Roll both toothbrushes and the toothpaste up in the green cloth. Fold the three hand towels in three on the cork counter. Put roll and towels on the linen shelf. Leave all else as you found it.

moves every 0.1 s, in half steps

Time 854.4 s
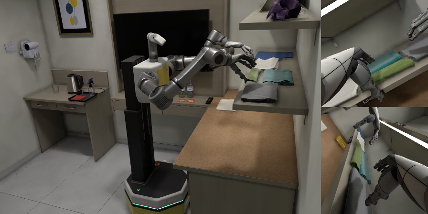C521 R607600615569572493551458575101t509492633i525610635m506610635r488610632e491622600 L618599681530590469417541538104t509510633i525390636m507388635r488387632e604612778

R435502519502504496500i500503500 L468500534501506490500i500498499
R429506517504506496500t500499500i500502499 L469504540501506490500
R427508517504506496500 L467506545501508492500
R425510518502504498500 L465508547501508492500
R429512517502504498500i500501500e412492499 L467510547501508492500
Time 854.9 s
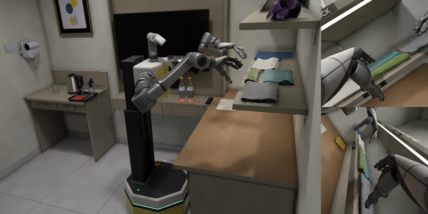C521 R589603619571570491553455572104t509490633i525612635m506613635r488613632e469623597 L610601691536587467424548543104t509510633i525392636m507388635r488387632e606616785

R433514515502504498500e410486503 L471508544501508492500
R439512513502504498500e422486506 L475508540502508494500
R447510512502504500500e436484509 L478506534502506496500
R461510509502502500500e452492508 L484508525502504498500
R474506506e470492506 L491504519502504498500
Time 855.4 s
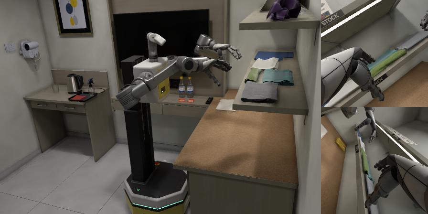C521 R576606622573568490554453570104t509490633i525612635m506613635r488613632e449618599 L605603699539586466429551548104t509510633i525392636m507388635r488387632e607619793

R486502503500500500500e486496503 L495500512
R494500502
hold
hold
hold
B494500500
